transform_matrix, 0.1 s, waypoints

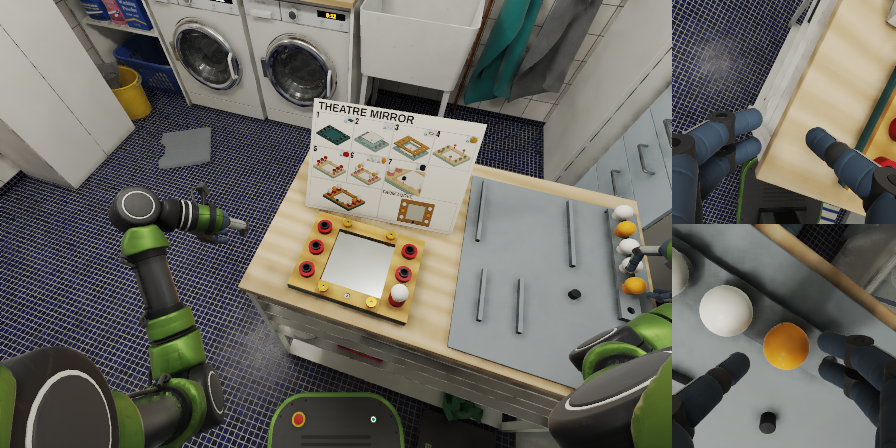R 407 -714 78, 0 0 -100, -94 -34 0, 50, tips 0 -34 146, 12 33 147, -12 33 146. L 509 248 112, 28 -19 -94, 5 -98 21, 32, tips 0 25 146, 12 -24 147, -12 -24 146. Base. Head 0 57. Camera 103 -2 792, 54 0 -84, 0 -100 0
right matrix: 0.344 -0.939 -0.004 0.407 -0.939 -0.344 0.002 -0.714 -0.003 0.003 -1.000 0.078; gripper: 0.050; thumb: 0.000 -0.034 0.146; index: 0.012 0.033 0.147; middle: -0.012 0.033 0.146
left matrix: 0.957 0.052 0.284 0.509 0.109 -0.976 -0.188 0.248 0.268 0.210 -0.940 0.112; gripper: 0.032; thumb: 0.000 0.025 0.146; index: 0.012 -0.024 0.147; middle: -0.012 -0.024 0.146
base: 0.000 0.000 0.000
head: 0.001 1.000

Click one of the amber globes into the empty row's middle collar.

right matrix: 0.344 -0.939 -0.003 0.406 -0.939 -0.344 0.000 -0.714 -0.001 0.003 -1.000 0.058; middle: -0.012 0.032 0.146
left matrix: 0.957 0.056 0.286 0.509 0.112 -0.977 -0.182 0.248 0.269 0.206 -0.941 0.112
base: 0.000 0.000 0.001
head: -0.013 0.996
